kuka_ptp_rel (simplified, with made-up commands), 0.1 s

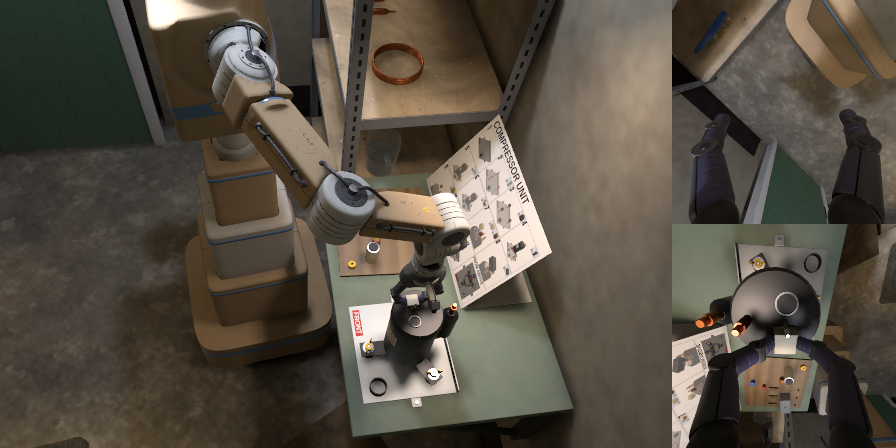R joints 66 73 -88 76 -71 -3 -80, 301 -572 1034, -3 -1 -100, -99 12 3, 18, tips 0 -16 144, 0 19 145. L joints -31 4 8 66 -6 -31 45, 40 355 727, 7 6 -100, -69 -72 -9, 126, tips 0 74 146, 0 -73 147. Torso joints 745. Base. Camera -40 -1059 2181, 17 52 -84, 97 -25 4

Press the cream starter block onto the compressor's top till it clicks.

R: PTP_REL {A1 0.06, A2 0.01, A3 0.02, A4 0.04, A5 -0.09, A6 0.00, A7 0.02}
R: GRIP(0.0)
R: SET_thumb({thumb_x 0.0, thumb_y -19.0, thumb_z 9.0})
R: SET_index({index_x 0.0, index_y 30.0, index_z 15.0})
